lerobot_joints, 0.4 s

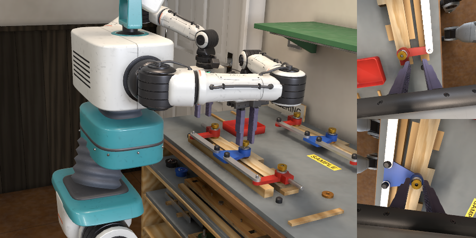R joints 89 21 -89 97 90 -91 -19, 439 -46 93, 0 0 -100, 100 8 0, 34. L joints 117 40 -116 115 106 -75 -21, 399 163 124, 0 0 -100, -100 -1 0, 32. Torso joints 375. Base. Camera -373 -1205 623, 42 85 -32, 90 -43 3
{"right_j1.pos": 89.4, "right_j2.pos": 20.8, "right_j3.pos": -89.1, "right_j4.pos": 96.6, "right_j5.pos": 89.6, "right_j6.pos": -90.8, "right_j7.pos": -18.5, "right_grip.pos": 27, "left_j1.pos": 117.1, "left_j2.pos": 40.1, "left_j3.pos": -115.6, "left_j4.pos": 115.2, "left_j5.pos": 106.1, "left_j6.pos": -75.2, "left_j7.pos": -21.1, "left_grip.pos": 25, "t1.pos": 375.3, "forward.pos": 0.0, "left.pos": 0.0, "turn_left.pos": 0.0}

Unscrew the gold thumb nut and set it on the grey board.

{"right_j1.pos": 89.4, "right_j2.pos": 20.8, "right_j3.pos": -88.9, "right_j4.pos": 96.7, "right_j5.pos": 89.5, "right_j6.pos": -90.9, "right_j7.pos": 37.2, "right_grip.pos": 27, "left_j1.pos": 117.1, "left_j2.pos": 40.1, "left_j3.pos": -115.6, "left_j4.pos": 115.2, "left_j5.pos": 106.1, "left_j6.pos": -75.2, "left_j7.pos": -21.2, "left_grip.pos": 25, "t1.pos": 374.9, "forward.pos": 0.0, "left.pos": 0.0, "turn_left.pos": 0.0}
